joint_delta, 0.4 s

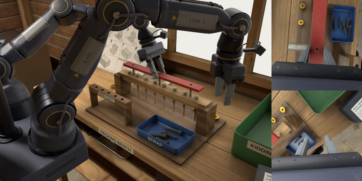R joints 21 24 -20 66 -7 79 -4, 432 -545 1079, 0 1 -100, -57 -82 -1, 44. L joints -25 66 30 53 -26 63 -41, 523 -224 1025, 0 -42 -91, -100 0 0, 36. Torso joints 541. Base. Camera -239 -841 1492, 62 62 -48, 69 -72 -4

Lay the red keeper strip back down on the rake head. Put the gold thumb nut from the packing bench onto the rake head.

L502505498506499490500488 B500500500
